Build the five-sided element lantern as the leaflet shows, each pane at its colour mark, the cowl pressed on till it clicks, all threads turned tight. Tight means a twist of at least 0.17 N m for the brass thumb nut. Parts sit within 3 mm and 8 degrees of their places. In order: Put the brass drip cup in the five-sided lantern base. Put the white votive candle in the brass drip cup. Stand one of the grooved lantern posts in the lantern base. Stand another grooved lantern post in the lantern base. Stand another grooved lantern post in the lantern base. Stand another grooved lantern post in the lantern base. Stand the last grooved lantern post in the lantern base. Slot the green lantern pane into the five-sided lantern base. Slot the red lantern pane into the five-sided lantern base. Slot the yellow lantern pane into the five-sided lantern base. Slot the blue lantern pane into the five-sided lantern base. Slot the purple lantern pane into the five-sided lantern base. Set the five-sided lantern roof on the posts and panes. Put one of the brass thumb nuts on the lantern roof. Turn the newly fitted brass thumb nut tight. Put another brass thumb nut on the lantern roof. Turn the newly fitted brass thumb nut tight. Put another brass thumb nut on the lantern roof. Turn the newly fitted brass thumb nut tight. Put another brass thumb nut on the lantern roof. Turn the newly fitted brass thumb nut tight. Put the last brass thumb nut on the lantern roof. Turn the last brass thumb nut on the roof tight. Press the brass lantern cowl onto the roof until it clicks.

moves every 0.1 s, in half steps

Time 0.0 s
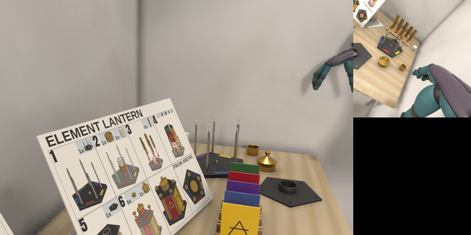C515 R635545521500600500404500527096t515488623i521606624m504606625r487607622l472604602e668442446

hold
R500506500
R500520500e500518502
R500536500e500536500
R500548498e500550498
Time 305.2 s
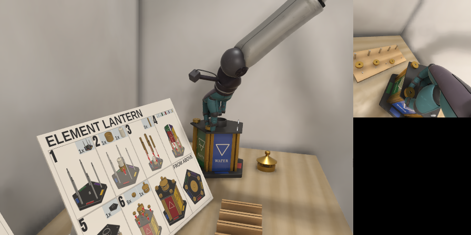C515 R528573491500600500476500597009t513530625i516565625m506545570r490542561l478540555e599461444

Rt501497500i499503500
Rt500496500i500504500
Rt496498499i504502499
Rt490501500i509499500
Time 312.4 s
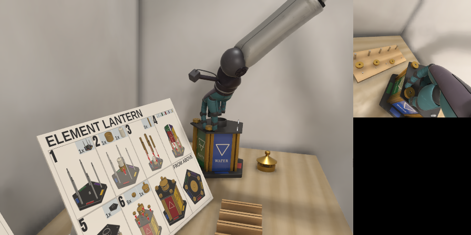C515 R528573491500600500476500597002t504535624i527561626m506545570r490542561l478540555e599461444

Rt510506498i494493497
Rt510507498i494492497
Rt510509497i495491497
Rt509510497i496490497
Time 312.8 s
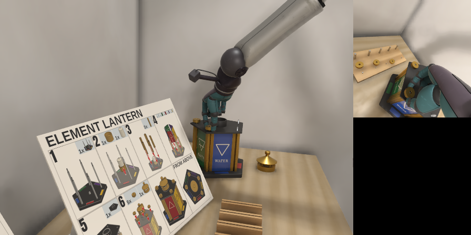C515 R528573491500600500476500597008t511531625i518564625m506545570r490542561l478540555e599461444

Ri498490497
Rt502499500i498502500
Rt500496500i499504500
Rt498497500i501504500
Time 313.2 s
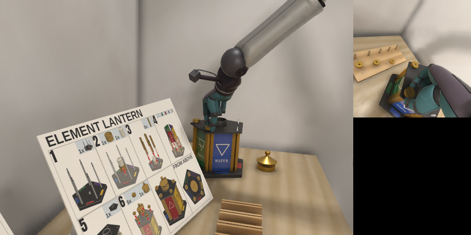C515 R528573491500600500476500597012t514528625i515566625m506545570r490542561l478540555e599461444

Rt494499500i507501500
Rt488503499i511498500
Rt487507499i513494500
Rt491508500i508493500
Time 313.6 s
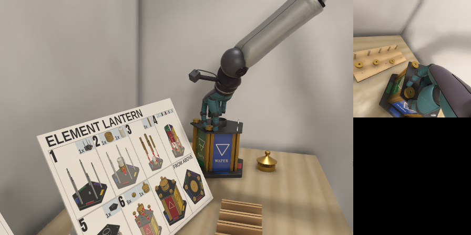C515 R528573491500600500476500597010t502530624i527565625m506545570r490542561l478540555e599461444

Rt499508500i502493499
Rt506509499i496491498
Rt509511498i494490497
Rt509506500i495492498
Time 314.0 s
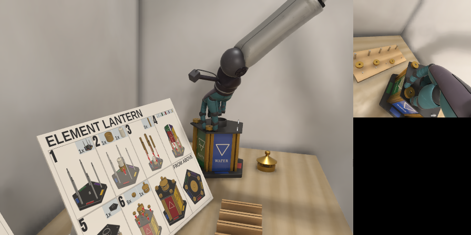C515 R528573491500600500476500597000t501537624i528560625m506545570r490542561l478540555e599461444

Ri495493498
Rt509505499
Rt510505498i495493497
Rt510506498i494492497
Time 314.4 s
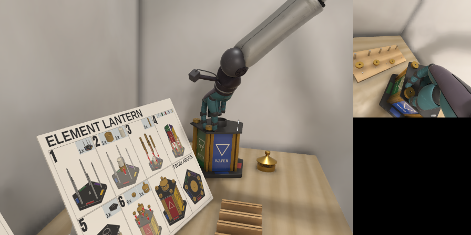C515 R528573491500600500476500597003t504535624i525562626m506545570r490542561l478540555e599461444

Rt511506498i494492497
Rt511508498i494491497
Rt510509497i495491497
hold
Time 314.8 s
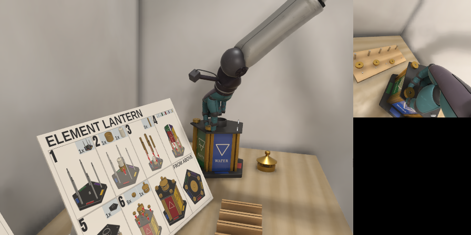C515 R528573491500600500476500597008t511531625i517564626m506545570r490542561l478540555e599461444

Rt504500499i498501499
Rt502497500i499504500
Rt501496500
Rt497498500i504502500
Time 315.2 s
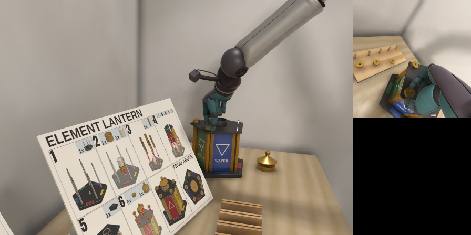C515 R528573491500600500476500597013t514528624i516567625m506545570r490542561l478540555e599461444

Rt490501500i509499500
Rt487505500i513496500
Rt488507500i511494500
Rt496508499i505493499
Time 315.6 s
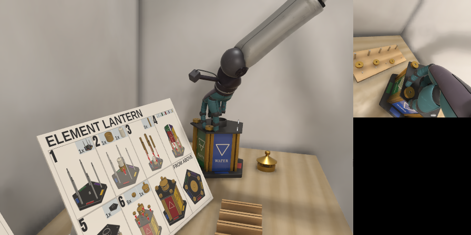C515 R528573491500600500476500597010t502530625i527565625m506545570r490542561l478540555e599461444

Rt503509499i498492498
Rt508511499i494490498
Rt510508500
Ri495492498
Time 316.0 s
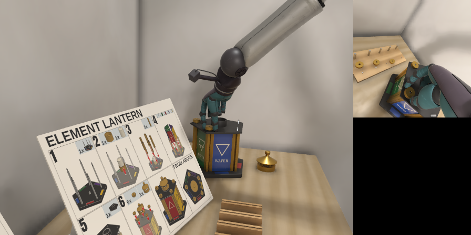C515 R528573491500600500476500597000t502537624i528560626m506545570r490542561l478540555e599461444

Rt509505499
Rt510505499i495493497
Ri494493497
Rt511506498i493493497
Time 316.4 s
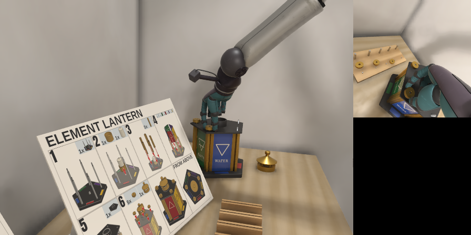C515 R528573491500600500476500597003t504535624i524562626m506545570r490542561l478540555e599461444

Rt512506498i494492497
Rt512507498i495491497
hold
Rt506499500i497500500
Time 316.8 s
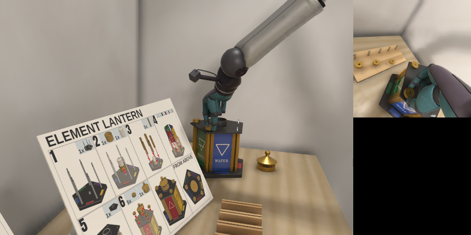C515 R528573491500600500476500597008t509531624i517564626m506545570r490542561l478540555e599461444

Rt505497500i498503500
Rt505495500i499505500
Rt500497499i502503499
Rt493500500i507501500
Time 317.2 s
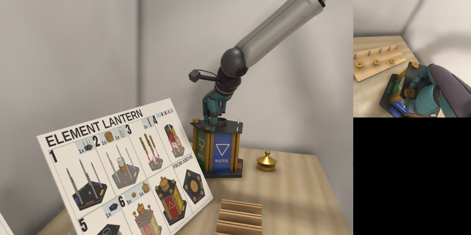C515 R528573491500600500476500597014t514527624i516567625m506545570r490542561l478540555e599461444

Rt488504500i512497500
R502500500t487507500i512494500
Rt492508500i507493500
Rt500509500i500492499
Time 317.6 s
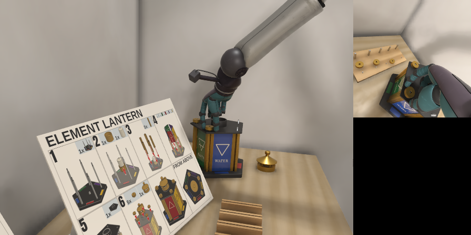C515 R528573491500600500476500597006t499532624i530562625m506545570r490542561l478540555e599461444

Rt507510499i496490498
Rt509511498i494489497
Rt509506499i495492497
Ri495493498
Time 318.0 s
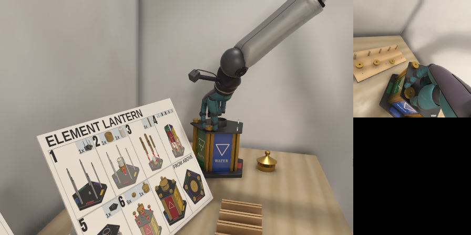C515 R528573491500600500476500597000t502537624i528560625m506545570r490542561l478540555e599461444

Rt510505499i495493497
Rt510505499i494493497
Rt511505499i494493497
Rt512506498i494492497
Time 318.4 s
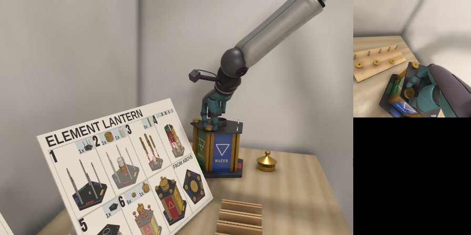C515 R528573491500600500476500597003t504535624i523562625m506545570r490542561l478540555e599461444

Rt513506498i495492497
Ri495491497
Rt512508498
Rt508506499i499493498
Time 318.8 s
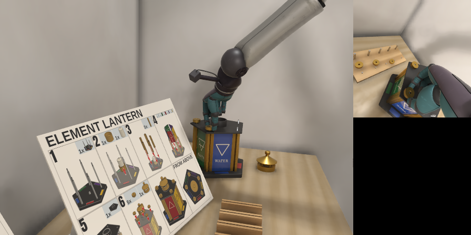C515 R528573492500600500476500597007t508532624i516564625m506545570r490542561l478540555e599461444

R500500498500500500500t507500500i500500499
Rt506494500i500505500
Rt505494500
hold
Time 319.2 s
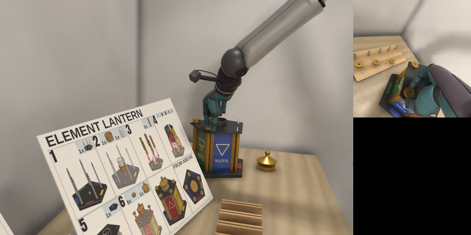C515 R528573491500600500476500597012t513528624i516566625m506545570r490542561l478540555e599461444

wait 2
Ri499500500
Rm500500502r500499501
Rt501499501m500499504r500498504l500500502
Ri500501501
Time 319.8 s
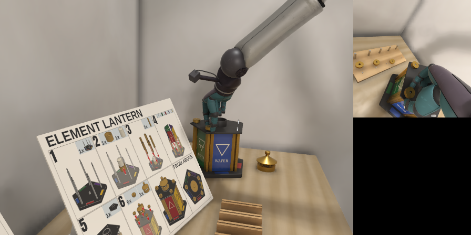C515 R528573491500600500476500597015t514526624i515567625m506544572r490541563l478540556e599461444

Rt501498501i500503501
R500498500t500499500r500500501l500500502
R500498500498500500500l501499502
Ri500503500l501499502
hold
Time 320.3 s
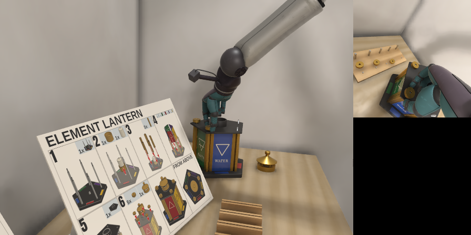C515 R528573491500600500476500597017t515524625i515570625m506544574r490540566l479539559e599461444

hold
hold
Rt500504500i499498500
Rt500506500i500496500
R500498500i500495500
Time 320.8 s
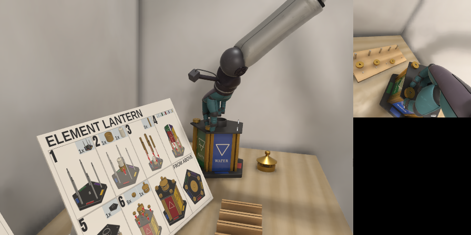C515 R528573491500600500476500597014t515527625i515570625m506544574r490540566l479539560e599461444

Rt500505500i500495500
Rt500499500i500495500
Ri500497500
Rt502514496i502487496m500500499r500500499l500500499
Rt504530489i505473489m500500497r500500497l500500497
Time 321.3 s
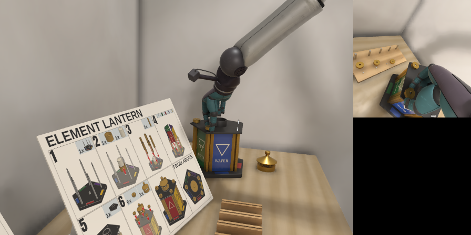C515 R528573491500600500476500597010t515529625i515565626m506544574r490540566l479539559e599461444

Rt505542480i507462480
R502498500m500500497r500500497l501500497
Rt507539480m500500497r500500497
Rt509539480m500500497l501501498
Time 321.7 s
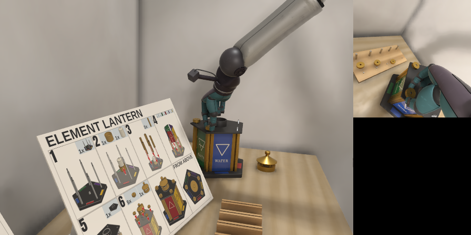C515 R527573491500600500476500597007t512531624i517563625m507544570r491540562l479539556e599461444

Rt510539480m500500497r500500497l500500498
hold
Ri506464480m500500497r499501497l500500498
R504498501500506500500
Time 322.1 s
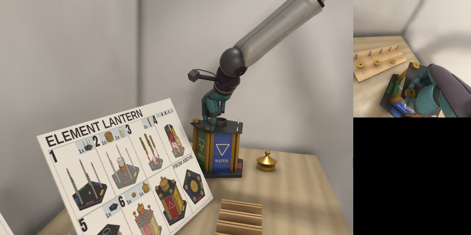C515 R528573491500600500475500597007t513531624i517563625m507544566r490540559l479540553e599461444

R504498501500520500500t509539480i506464481m500500497l500501498
R504498501500534500500
R504498501500544498500m500501498r500501499l500501499
R504498501500546498500
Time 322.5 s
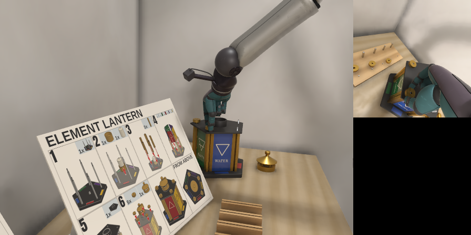C515 R528573491500600500491500600007t515531624i516563625m507544563r490541557l478541552e596462443

R504498501500548500500
R504498501500542500500r500502499l500501499e475516506
hold
hold
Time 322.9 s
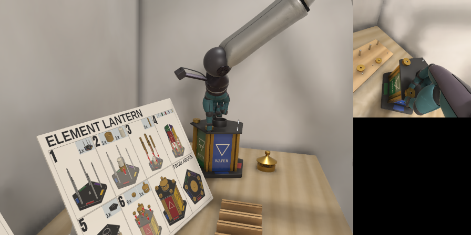C515 R528573491500600500514500599008t514531624i516563625m507545562r490543556l478542551e592465444

R504498499500504500500
hold
hold
R504498501500516500500
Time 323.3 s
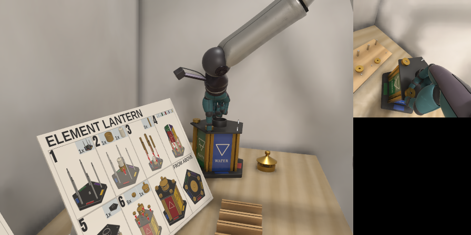C515 R528573491500600500517500599008t514531624i516563625m507545562r490543556l478542550e592465444

R504498501500530500500
R504498501500540500500
R504498499500544498500
R504498499500546498500t510540479
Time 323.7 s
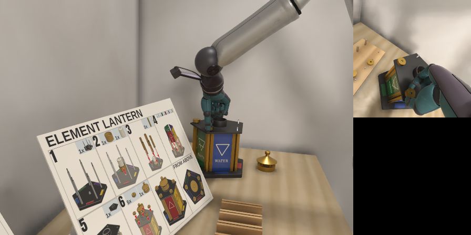C515 R527573491500600500536500593008t513531624i516563625m507545562r490543556l478542550e588467444

R504498499500544500500
R504498499500530500500
R506498499
Rt506538480
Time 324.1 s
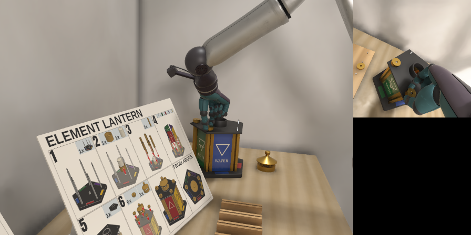C515 R527573491500600500553500585007t517532624i516563625m507545562r490543556l478542550e584470444

hold
hold
R504498499t502521493i502480493
R504498501t499500500i500499500
Rt500498500i500502500
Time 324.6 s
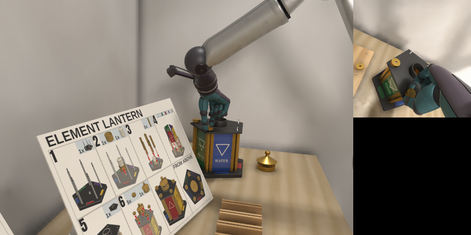C515 R527572492500600500554500584010t517530625i516564625m507545562r490543556l478542550e584470444

Rt500497500i501504500
Rt500493500i500506500m500499503r500499502l500499501
R500500500t498493500i499506500m500499507r500497504l501498505
Rt498496500i499502500m500498507r500499505l500499504
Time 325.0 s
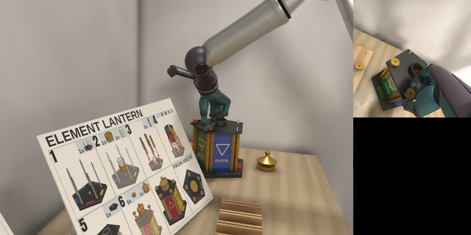C515 R528573491500600500554500584019t517523624i516571625m507543567r490541559l478540554e584470444

Rt498500500m500500506r500499503l500500504
Rm500500505r500500502l501499504
R502498500m500501503r500500502
Rm500500502r500500502l501499503
Rr500500502
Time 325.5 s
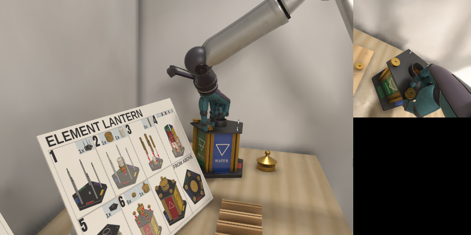C515 R527573491500600500554500584018t515523625i515570625m507543574r490541563l479539559e584470445

Rr500500502
Rr500500502
Rr500500502
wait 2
Rt500505500i500495500
hold
Rt500505500i500495500
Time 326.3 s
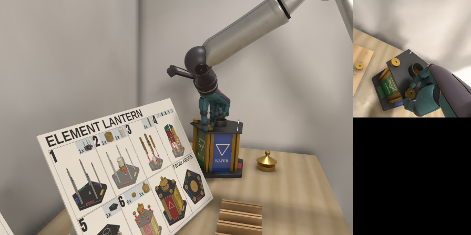C515 R527572491500600500554500584014t515526625i515568625m507543574r490541566l479539559e584470445

Rt500505500i500495500
Rt500502500i499500500
Rt501511497i502488497m500501499r500500499l500500499
Rt502522492i504478492m500500497r500500497l500500497
Rt503530488i506470487
